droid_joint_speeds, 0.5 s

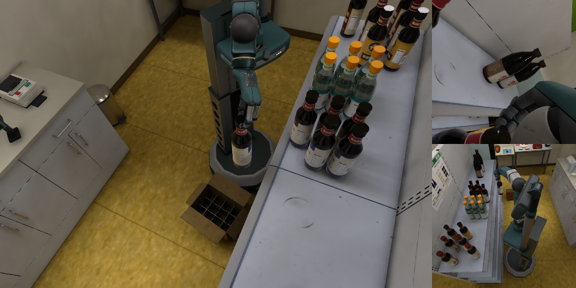R joints 37 3 104 22 -26, 511 -337 1479, 6 -37 -93, 95 -26 17, 25, tips 16 28 124, 21 66 125, 5 70 125. Torso joints 909. Base. Camera 900 -599 2104, -49 21 -85, 53 84 -10

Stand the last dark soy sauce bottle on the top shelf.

[-0.34, 0.02, -0.22, 0.22, -0.01, 0.89, 0.000, 0.000, 0.000, 0.000, 0.000, 0.000, 0.000, 0.000, 0.000, 0.000, 0.000, 0.000, 0.000]
